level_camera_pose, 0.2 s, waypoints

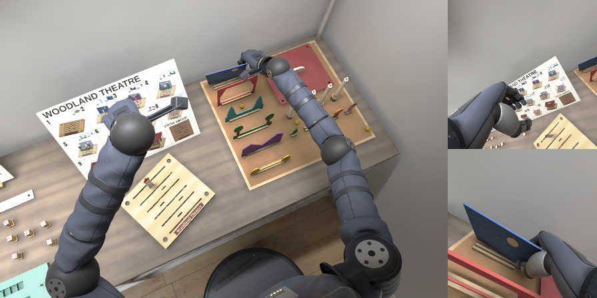R 71 1023 667, -22 97 6, -38 -14 92, 0, tips 15 40 124, 24 54 125, 6 53 124, -10 40 62, -21 39 56. L -201 698 300, 0 100 0, 56 0 -83, 30, tips 15 -24 124, 21 -69 126, 4 -69 125, -12 -70 122, -27 -72 109. Base. Camera 1083, 0 94 33, 100 0 0
R518756417478597506462486592000t500500500i500500500m500500500r500500500l500500500 L450674325500600500556500417030t500500500i500500500m500500500r500500500l500500500 B500500500

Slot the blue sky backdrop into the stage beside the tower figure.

R518754417478597506462486591000t502518493i498491496m499492496r500500498l500500499 L450674325500600500556500417029
